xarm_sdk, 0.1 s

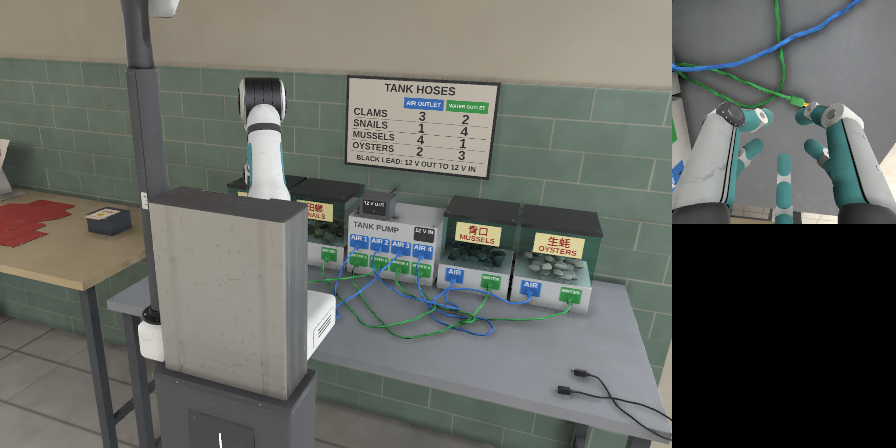R 494 268 111, 1 0 -100, -73 69 -1, 52, tips 0 -34 147, 33 -10 147, 20 28 147, -20 27 146, -32 -11 146. Base. Camera -838 -469 751, 88 32 -34, 35 -94 2
arm.set_servo_cartesian([494.4, 267.5, 110.7, -179.5, 0.3, -133.5])
arm.set_gripper_position(279)
arm.move_thumb(0.0, -33.9, 146.9)
arm.move_index(32.6, -10.3, 146.8)
arm.move_middle(19.6, 27.9, 146.6)
arm.move_ring(-19.8, 27.3, 146.4)
arm.move_little(-32.3, -10.9, 146.4)
base.move(0.0, 0.0, 0.0)

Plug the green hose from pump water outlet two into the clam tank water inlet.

arm.set_servo_cartesian([497.1, 260.1, 95.6, -179.8, 0.0, -109.2])
arm.set_gripper_position(281)
arm.move_thumb(0.0, -34.5, 146.9)
arm.move_index(32.7, -10.9, 146.6)
arm.move_middle(20.2, 28.3, 146.8)
arm.move_ring(-20.3, 28.0, 146.7)
arm.move_little(-32.1, -11.0, 146.4)
